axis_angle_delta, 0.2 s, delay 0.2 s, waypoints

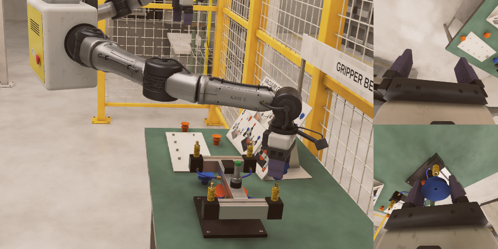R 354 -832 220, 0 0 -100, -77 -64 0, 54. L 596 245 428, 0 0 -100, 0 -100 0, 94. Camera -401 -1733 740, 44 83 -34, 89 -45 6

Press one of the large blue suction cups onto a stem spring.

right position: 0.0 0.0 -1.0; rotation: 0.07 -0.30 0.95 0.7; gripper: 4.5
left position: 0.0 0.0 0.1
